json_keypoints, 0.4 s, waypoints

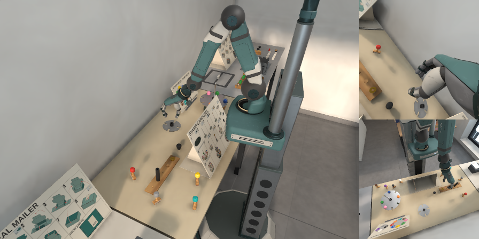R 456 49 280, 1 -1 -100, 99 11 1, 44, tips 15 17 124, 24 77 126, 7 77 125. Base. Camera 59 1140 1139, 24 -76 -61, -95 -31 1
{"arm": {"points": [454.3, 50.3, 400.4, 423.6, 45.2, 280.2, 487.4, 52.0, 280.7], "thumb": [15.4, 17.5, 124.5], "index": [23.6, 76.7, 125.8], "middle": [6.9, 76.6, 125.3]}, "base": [0.0, 0.0, 0.000]}

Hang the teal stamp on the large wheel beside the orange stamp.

{"arm": {"points": [397.7, 204.9, 374.4, 371.2, 189.4, 254.0, 427.4, 220.8, 254.8], "thumb": [15.5, 17.3, 124.5], "middle": [6.8, 76.6, 126.0]}}
